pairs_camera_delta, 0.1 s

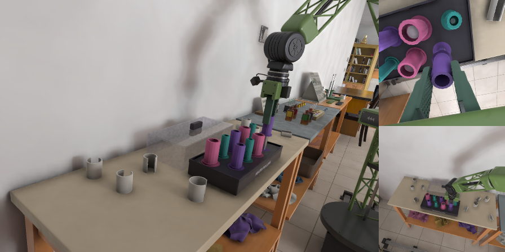R 258 -9 820, -11 95 29, 59 -17 79, 30. Base. Camera 332, 11 -95 -29

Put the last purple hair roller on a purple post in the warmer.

position x=-2 y=+17 z=+5 rotation rx=+0.1 ry=-0.1 rz=+0.5 grip=-6 | base forward=+0 left=+0 turn_left=+0.0
